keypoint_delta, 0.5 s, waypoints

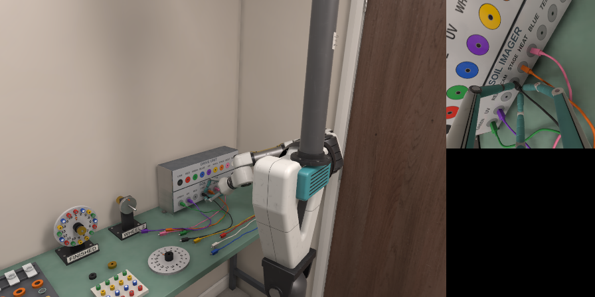R -65 663 1342, -57 59 57, 42 81 -42, 20, tips 0 -22 199, 11 6 200, -12 6 200. Base. Camera 716, 1 29 96, 100 -2 0

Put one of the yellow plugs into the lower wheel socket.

R551429426452511408461503428t500500499i500500500m500500500 B500500500
